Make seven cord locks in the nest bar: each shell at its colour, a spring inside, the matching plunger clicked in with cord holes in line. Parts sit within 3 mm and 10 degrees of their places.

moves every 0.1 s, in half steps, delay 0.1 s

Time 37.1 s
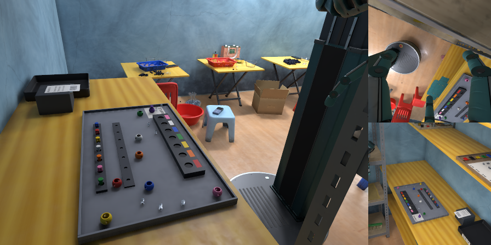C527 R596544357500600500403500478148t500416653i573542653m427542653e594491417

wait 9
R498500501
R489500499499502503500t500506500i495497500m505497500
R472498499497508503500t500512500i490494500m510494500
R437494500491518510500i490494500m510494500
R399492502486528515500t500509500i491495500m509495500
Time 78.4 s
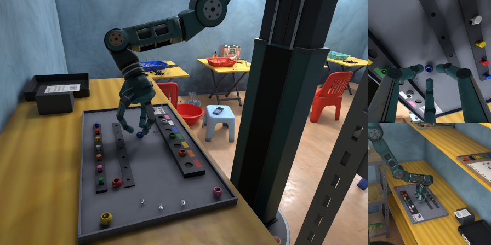C527 R470588409500600500421500561031t500476653i521512652m479512652e515504434

R500518500t500505500i496498500m504498500
R500512500t500505500
R500506500t500505500i496498500m504497500
Rt500505500i496498500m504497500
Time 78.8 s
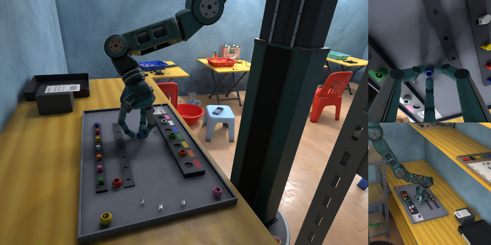C527 R470591409500600500421500561022t500482653i517510652m483510653e513503434

Rt500505500i496498500m504497500
Rt500501500i496498500m501500500
Rt500503498i497498498m504498498
Rt500510495i489494494m512493493
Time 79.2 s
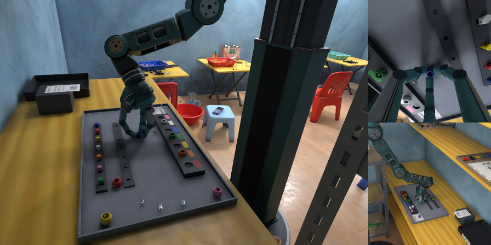C527 R470591409500600500421500561018t500483653i515509653m484509653e513503434

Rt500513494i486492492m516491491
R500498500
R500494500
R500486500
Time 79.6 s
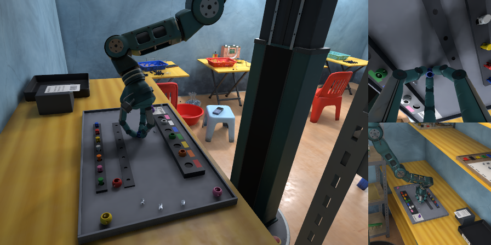C527 R470590409500600500421500561015t500485652i514508652m486508652e514503434

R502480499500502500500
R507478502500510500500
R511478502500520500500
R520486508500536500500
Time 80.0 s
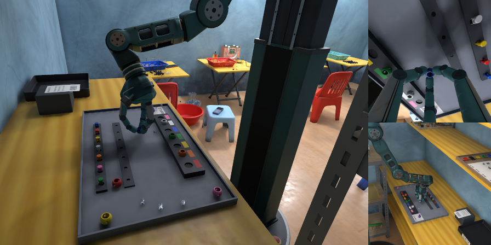C527 R471586409500600500425500567000t500492649i507504648m493504648e519506436

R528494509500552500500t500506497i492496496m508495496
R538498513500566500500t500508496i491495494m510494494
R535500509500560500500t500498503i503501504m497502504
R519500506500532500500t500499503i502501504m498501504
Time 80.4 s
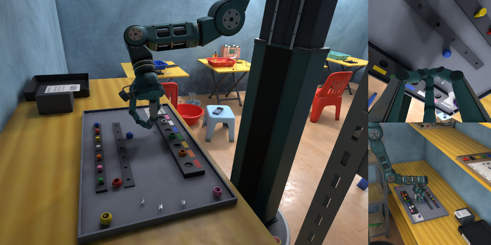C527 R478585411500600500459500591000t500492650i507504649m493504649e534511440

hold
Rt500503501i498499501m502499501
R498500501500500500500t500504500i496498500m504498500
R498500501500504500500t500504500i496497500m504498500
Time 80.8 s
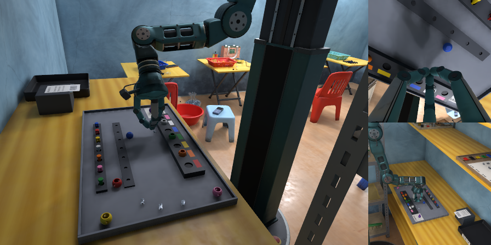C527 R479585411500600500463500593001t500492653i508505653m492505653e535511440

R496500499500510500500t500503498i497498498m503498498
R485500499500526500500t500506498i494497497m506497497
R470500499500546500500t500506497
R462500500500558500500
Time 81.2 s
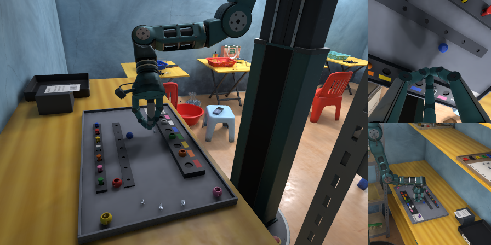C527 R475585411500600500482500598000t500493653i507504653m493504653e535511441

R462502500500560500500
R473502501500546500500
R483502499499526503500
R494502500499512503500
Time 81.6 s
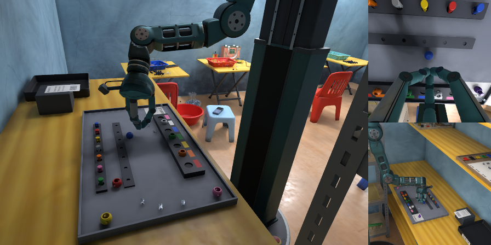C527 R469585411500600500516500599000t500493653i507504653m493504653e534511441

hold
R500500500
hold
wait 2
Rt500505498
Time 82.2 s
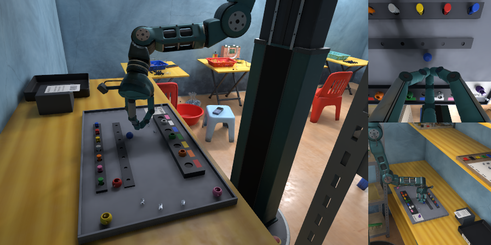C527 R469585411500600500518500598000t500493653i507504653m493504653e535511441

hold
Rm505497497
Ri495497497
Rt500504497
R500502500
R500506500
R500512500
R500520500
R500518500
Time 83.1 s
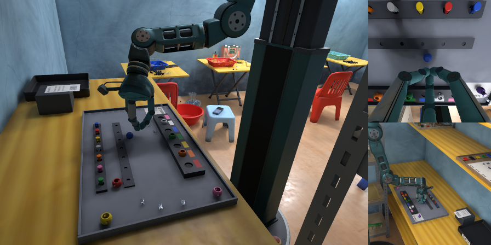C527 R469587411500600500517500598000t500493653i507504653m493504653e534511441

R500512500
R500506500
R497504499
R495500497m504498497
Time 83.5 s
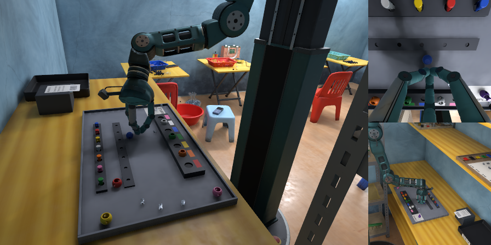C527 R469590411500600500518500598000t500493653i507504653m493504653e533511440

R493500498
R493500498
R491500497
R490500495
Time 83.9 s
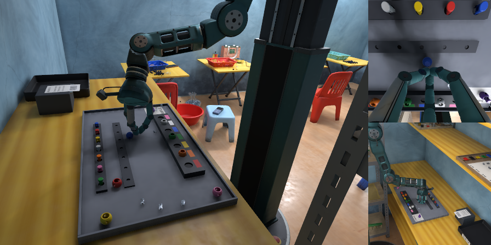C527 R467590411500600500518500598000t500493653i507504653m493504652e531510440

R491500497t500504498
R492500496i496498497
R491500497
R492500496
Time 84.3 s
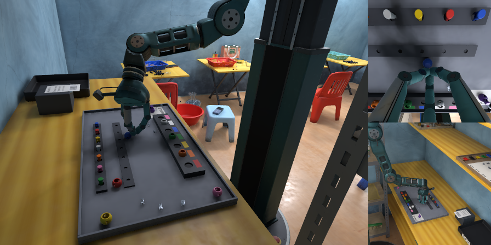C527 R465590410500600500518500598000t500493653i507504652m493504652e529510439

R496498499
R496498499
hold
R495496497t500503498
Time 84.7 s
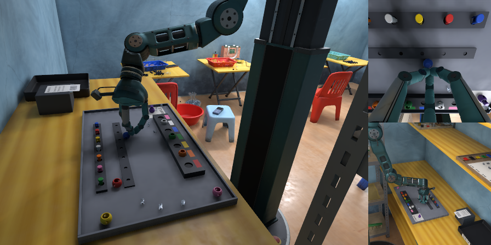C527 R465590410500600500517500598000t500493652i507504652m493504652e528510439

R492492496
R489490498
R486490496
R485492494m505497498
